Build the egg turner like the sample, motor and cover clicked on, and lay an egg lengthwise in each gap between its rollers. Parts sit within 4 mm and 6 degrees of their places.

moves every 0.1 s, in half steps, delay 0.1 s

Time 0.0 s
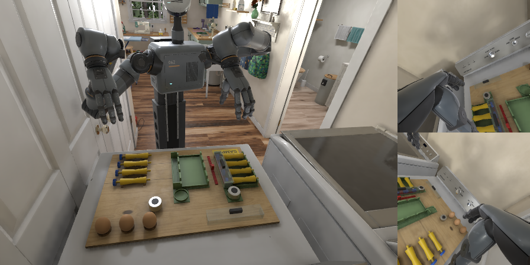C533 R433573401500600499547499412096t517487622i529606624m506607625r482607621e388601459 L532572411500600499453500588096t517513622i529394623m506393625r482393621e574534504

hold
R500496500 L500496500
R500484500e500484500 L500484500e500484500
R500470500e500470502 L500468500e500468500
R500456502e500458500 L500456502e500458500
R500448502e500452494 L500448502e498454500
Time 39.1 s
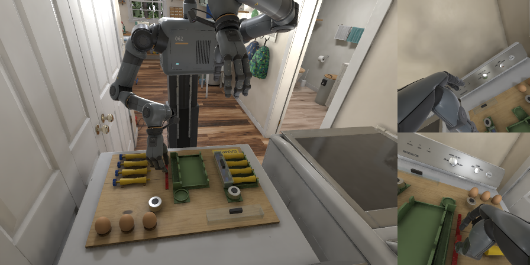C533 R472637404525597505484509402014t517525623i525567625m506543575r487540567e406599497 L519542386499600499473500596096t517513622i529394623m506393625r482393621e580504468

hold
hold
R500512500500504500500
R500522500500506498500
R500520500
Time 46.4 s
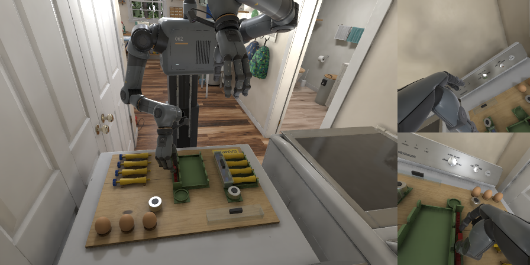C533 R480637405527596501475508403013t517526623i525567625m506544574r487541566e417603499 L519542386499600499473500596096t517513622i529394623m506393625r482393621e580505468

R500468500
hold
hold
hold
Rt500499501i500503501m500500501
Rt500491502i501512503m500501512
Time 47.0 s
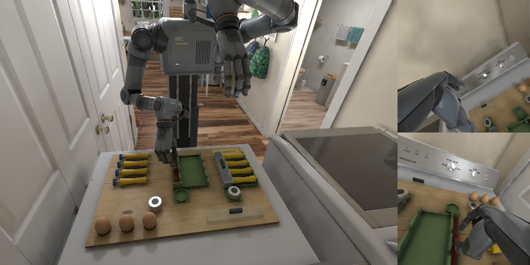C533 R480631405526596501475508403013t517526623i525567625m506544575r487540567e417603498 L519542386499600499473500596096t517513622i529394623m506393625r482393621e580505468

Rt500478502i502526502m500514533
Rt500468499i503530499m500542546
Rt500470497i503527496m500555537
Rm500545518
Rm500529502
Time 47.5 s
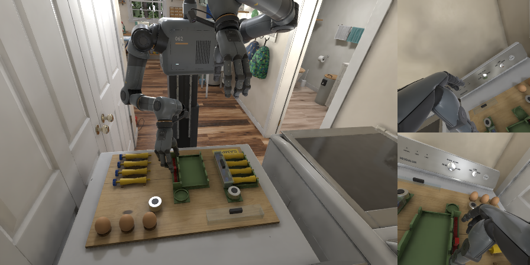C533 R480631405527596501475508403064t517501625i528595626m506567617r487540567e417603498 L519542386499600499473500596096t517513622i529394623m506393625r482393621e580505468

hold
hold
hold
hold
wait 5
R485498492499490506500t500509502i500497501m500496500e478492489
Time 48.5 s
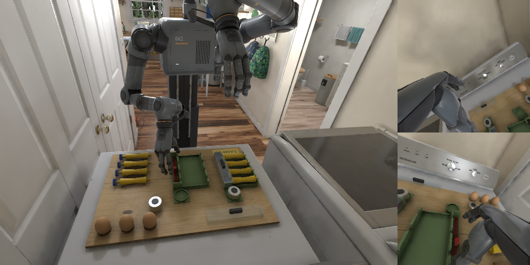C533 R480631405527596501475508403096t517487622i529606623m506607624r487540567e417603498 L519542386499600499473500596096t517513622i529394623m506393625r482393621e580505468

R465498483496480513500t500515502i499492501m500490500e461484482
R439498472496476513500t500517501i499489501m500487500e446478482
R415498463496476513500t500512500i499488500m500487500
R406498459496478515500t500510500i499489500m500487500
R406502459496478515500t500512500i499488500m500488500
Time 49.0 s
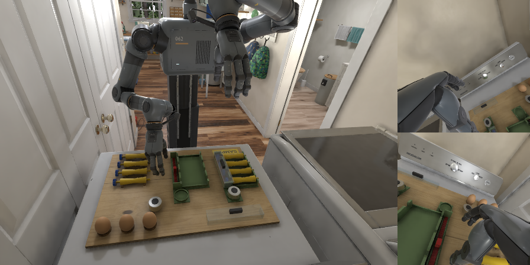C533 R468630400517599502491504400073t517505624i528594625m506594624r487540567e406598494 L519542386499600499473500596096t517513622i529394623m506393625r482393621e580505468

R408508460496478515500t500515500i499488500m500488500
R415512463496476515500t500513500i499489500m500488500
R439516474496478513500i499488500m500488500
R465518485496482511500t500499500i500499500m500499500
R487512494t500504499i500497500m500498500r500500498
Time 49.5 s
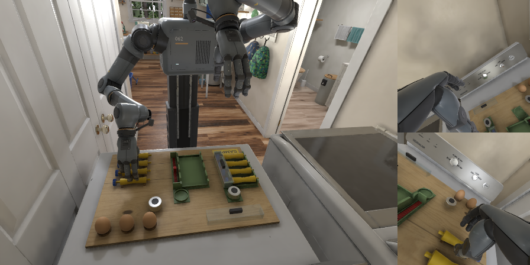C533 R445633390503600501512501401038t517522624i526576625m506575624r487540567e393590491 L519542386499600499473500596096t517513622i529394623m506393625r482393621e580505468

R496504499t500502500i500496500m500497500r500499500
R500500502500500500500t500502500i500496500m500497500r500500499
Rr500500501
R500502500t500502500i500498500m500499500
R502518502t500501500m500498500
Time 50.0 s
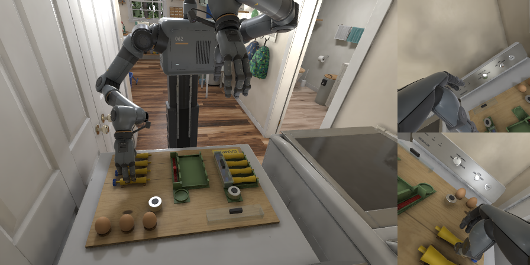C533 R443634389500600500516500401032t517523624i526572625m506572624r487540566e392589491 L519542386499600499473500596096t517513622i529394623m506393625r482393621e580505468

R505534503498498500500t500505499i500497499
R503540504t500499500i500499500
R500534502
R502520500500500500500
hold
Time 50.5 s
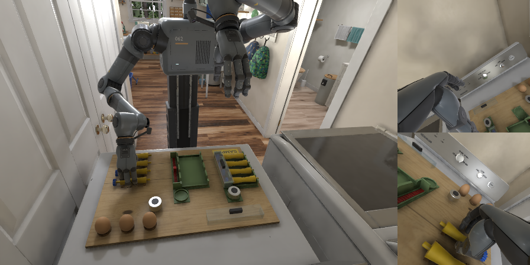C533 R443642390500600500517500401029t517525623i526570625m506570624r487540567e394590493 L519542386499600499473500596096t517513622i529394623m506393625r482393621e580505468

R500500500
Rt500503500i500497500m500498500
Rt500505500i499494500m500495500
Rt500505500
Rt500504500i499494500m500495500
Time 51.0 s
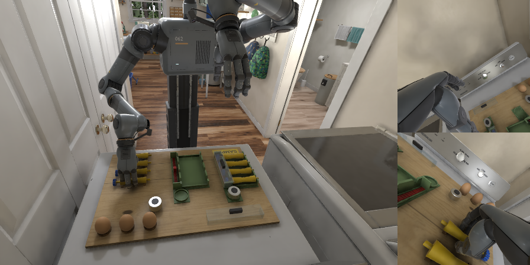C533 R443643390500600500517500401023t517527624i525566625m506567624r487540567e394591493 L519542386499600499473500596096t517513622i529394623m506393625r482393621e580505468

Rt500504500i499494500m500495500
Rt500504500i500496500m500495500
Rt500502500i500499499m500495500
Rt500503499i500496499m500499499
Rt501509497i499493498m500497498r500500498
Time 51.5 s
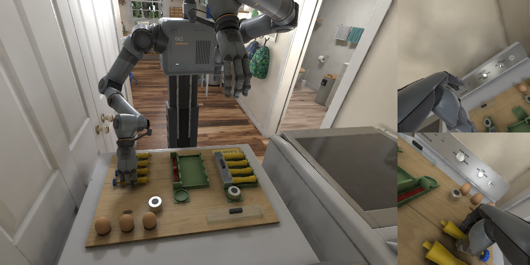C533 R443643389500600500517500401016t517530624i525562625m506562625r487540567e394591492 L519542386499600499473500596096t517513622i529394623m506393625r482393621e580505468

Rt501515495i499490497m500494497r500500497
Rt502516495i499490497
Ri499490497r500500497
Rr500500497
hold
Rr500500497
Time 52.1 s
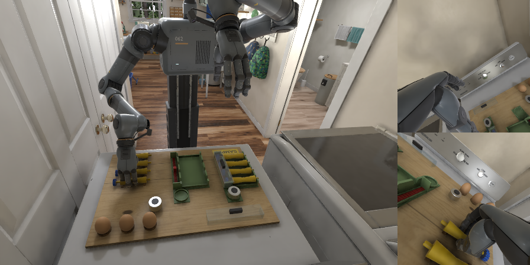C533 R443643389500600500517500401014t517531623i525561625m506562624r487540562e394591492 L519542386499600499473500596096t517513622i529394623m506393625r482393621e580505468

R502496500
R514480500
R529462501r500501498
R547458502e509502478
R563464502
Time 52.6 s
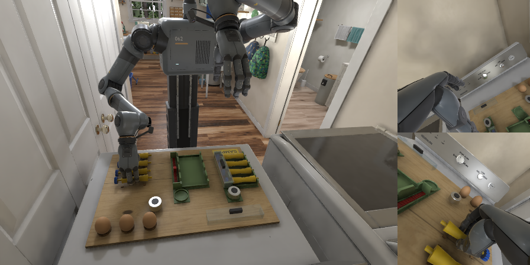C533 R446639390500600500517500401014t517531623i525561625m506562624r487540559e395591491 L518542386500600499473500596096t517513622i529394623m506393625r482393621e580505468

R581470501r500501498
R594474503
R600480504
R600486504500498500500
R600490504
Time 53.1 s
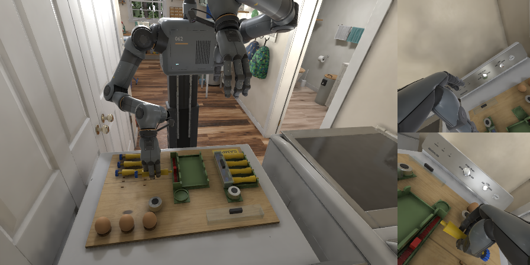C533 R468631390500600500517500401014t517531623i525561625m506562624r487542557e405595483 L519542386500600499473500596096t517513622i529394623m506393625r482393621e580505468

R600496504
R600500504e565508463
R596504502e563504465
R577512501e553502477
R555518503
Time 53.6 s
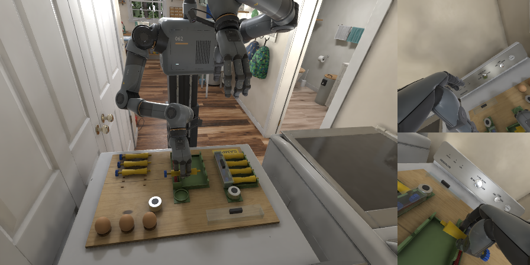C533 R495631391500600500518500402014t517531623i525561625m506562624r487542556e422598473 L519542386500600499473500596096t517513622i529394623m506393625r482393621e580504468

R529514503
R508504501
hold
hold
R498502498500500498500
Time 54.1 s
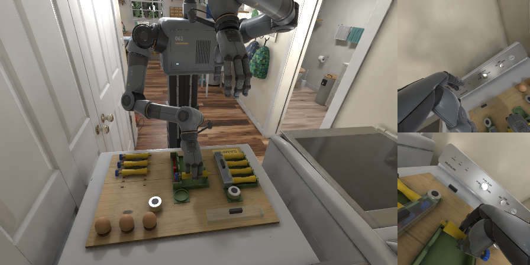C533 R503633391500600500518500402014t517531623i525561625m506562624r487542556e428599471 L519542386500600499473500596096t517513622i529394623m506393625r482393621e580504468

R498506498
R500516498502500498500
R500526500
R500528500
R502526502
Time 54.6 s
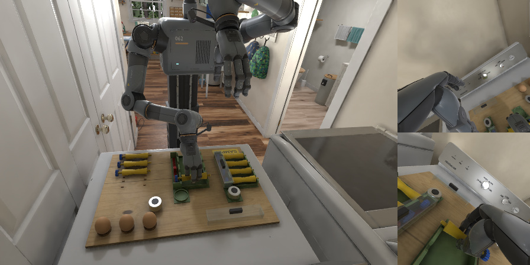C533 R503637391501600501518500402014t517531623i525561625m506562624r487542556e427599472 L519542386499600499473500596096t517513622i529394623m506393625r482393621e580504468

R502514502
hold
hold
Rt501507498i500495498m500497498
Rt500499500i500499500m500499500
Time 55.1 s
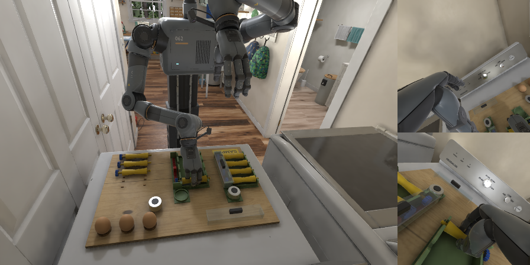C533 R503640391502600500518500402014t517531623i525561625m506562624r487542556e428599473 L519542386499600499473500596096t517513622i529394623m506393625r482393621e580504468

Ri500501500m500501500
Rt500499500i500502500m500502500
Rt500499500i500503500m500503500
Rt500498500i500504500m500503500
Rt500496500i501508500m500504500r500499504
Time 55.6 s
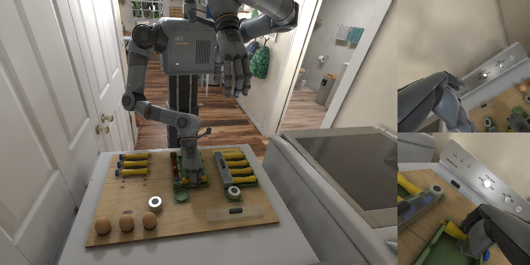C533 R503640391501600500518500402018t516529623i525562625m506564624r487542556e428599473 L519542386499600499473500596096t517513622i529394623m506393625r482393621e580504468

Rt500497500i501509500r500498506
Rr500499508
R500502500i500505500
R490490502t500498500i500503500m500503500r500500504
R470468505i500499500
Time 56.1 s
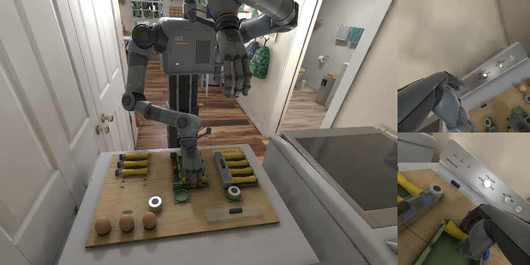C533 R503640391501600500518500402027t516526623i526572625m506567624r487541565e428599473 L519542386499600499473500596096t517513622i529394623m506393625r482393621e580504468

R447456509
R423460513500502502500r500500501
R409472515
R403482516e427488536
R403488516e426482541
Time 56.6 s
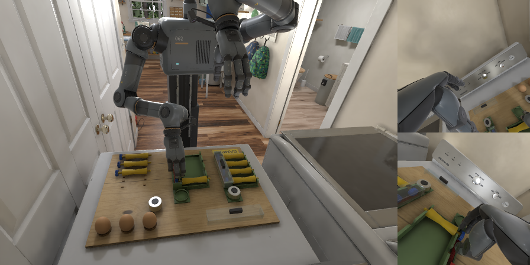C533 R487631393501600500517500401030t516524623i526570625m506570624r487540566e416599478 L519542386499600499473500596096t517513622i529394623m506393625r482393621e580504468

R405492516e430480544
R403496516
R404500518
R404504518
R403510516
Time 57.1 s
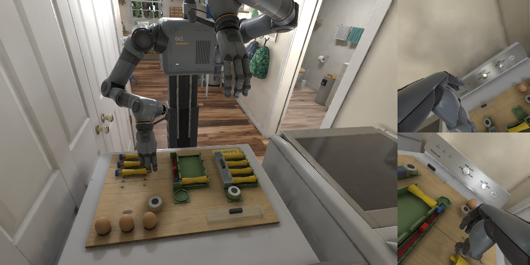C533 R458630398501600500517500402030t516524623i526570625m506570624r487540567e397593491 L519542386499600499473500596096t517513622i529394623m506393625r482393621e580505468

R415516514
R437522510500502502500
R461518507
R484510503
hold
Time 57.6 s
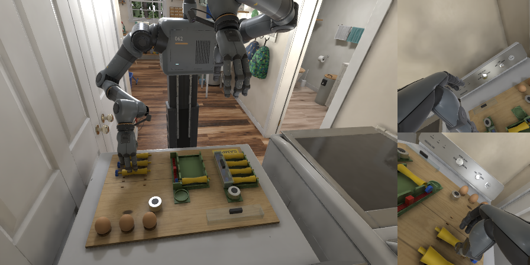C533 R441634401500600500517500401030t516524623i526570625m506570624r487540567e388586502 L518542386499600499473500596096t517513622i529394623m506393625r482393621e580505468

hold
hold
hold
R500518502
R501536504498498500500
R500542502
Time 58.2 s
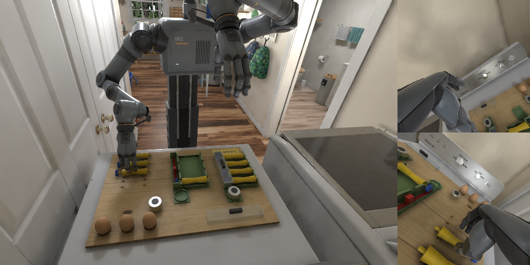C533 R441635401500600500517500401030t516524623i526570625m506570624r487540567e388587502 L519542386500600499473500596096t517513622i529394623m506393625r482393621e580505468

R502536502500500500500
R502520500
R500506500
hold
Rt501502500i500498500m500498500
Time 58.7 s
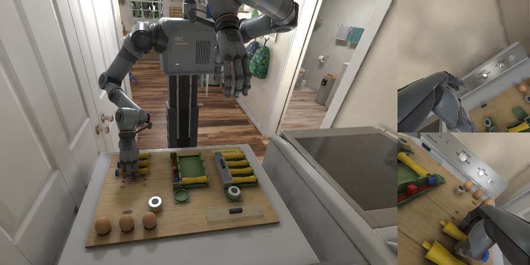C533 R441643402500600500517500401030t516524623i526570625m506570624r487540567e390588503 L519542386499600499473500596096t517513622i529394623m506393625r482393621e580505468

Rt501504500i500495500m500496500
Rt500504500m500496500
Rt500504500i500495500m500496500
Rt500503500i500495500m500496500
Rt500503500i500495500m500496500
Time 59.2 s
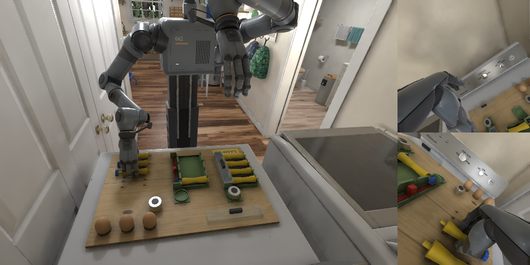C533 R441643402500600500517500401020t517528623i525565625m506566624r487540567e390588503 L519542386499600499473500596096t517513622i529394623m506393625r482393621e580505468

Rt500503500i500495500m500496500
Rt500504500i500500499m500495500
Rt500501500i500498500m500499500
Rt501506498i500496499m500498499r500500499
Rt501512496i499492498m500496497r500500497
Rt502515495i499491497m500493497
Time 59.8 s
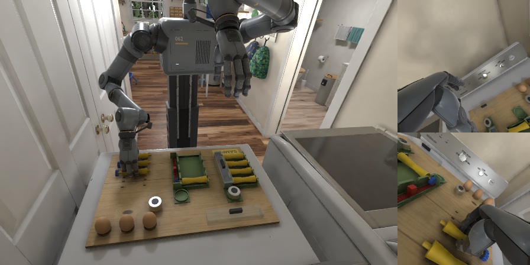C533 R441643402500600500517500401015t517531623i525562625m506562625r487540566e390588503 L519542386499600499473500596096t517513622i529394623m506393625r482393621e580505468

Rr500500497
Ri499491497r500500497
Rt501514496r500500497
Rr500500497
Rr500500497
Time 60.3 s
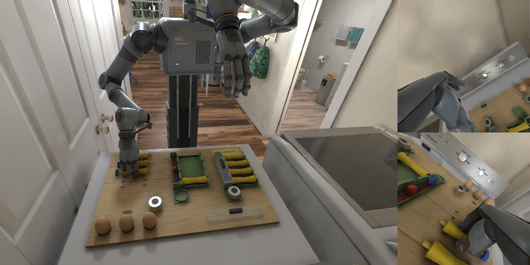C533 R441643402500600500517500401014t517531623i525561625m506562624r487540561e390588503 L519542386499600499473500596096t517513622i529394623m506393625r482393621e580505468

R502496500
R514480500r500501498
R529462501
R547458500
R563464502t502514496r500501498e517512471
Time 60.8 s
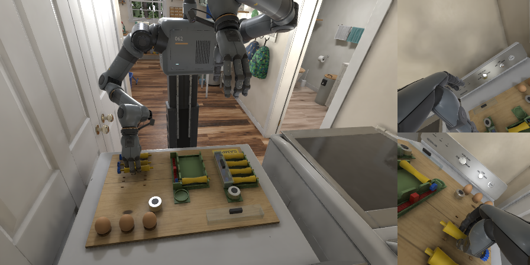C533 R444639402500600500517500401014t516531623i525561625m506562624r487541558e391589502 L518542386500600499473500596096t517513622i529394623m506393625r482393621e580505468

R581470501500498500500
R591476501
R600482502
R600486502
R602490502
